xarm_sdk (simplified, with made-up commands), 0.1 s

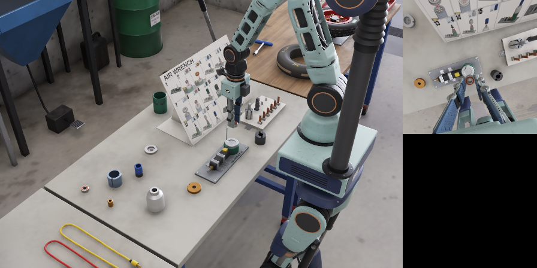R 359 -16 974, 0 -1 -100, -5 -100 1, 26. Base. Camera -330 1188 2029, 44 -64 -63, -83 -56 -1
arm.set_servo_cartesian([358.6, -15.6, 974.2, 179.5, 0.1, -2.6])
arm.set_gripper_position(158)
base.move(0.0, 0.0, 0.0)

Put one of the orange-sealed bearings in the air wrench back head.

arm.set_servo_cartesian([359.5, -12.3, 972.4, 179.9, -0.1, -2.6])
arm.set_gripper_position(7)
base.move(0.1, 0.0, 0.0)
